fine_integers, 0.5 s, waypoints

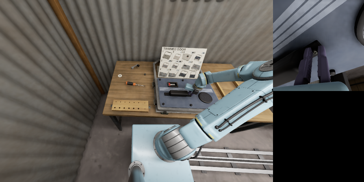R 432 -278 95, 1 0 -100, -43 -90 0, 12. Base. Head 0 55. Camera 12 185 741, 57 0 -82, 0 -100 0
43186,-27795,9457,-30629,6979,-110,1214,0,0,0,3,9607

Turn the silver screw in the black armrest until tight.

43192,-27600,9457,-28573,12858,-78,14,0,0,0,1,9606
